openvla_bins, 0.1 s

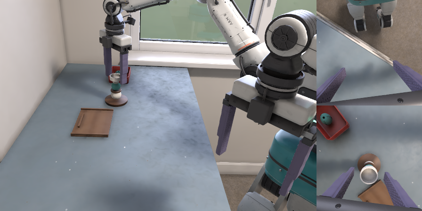R -161 -111 1037, -6 86 51, 70 40 -59, 80. L 180 117 529, -6 86 51, 68 41 -61, 128. Base. Camera 555, 6 -86 -51

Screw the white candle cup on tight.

129 118 123 128 128 128 160 128 128 128 128 128 128 255 128 128 128
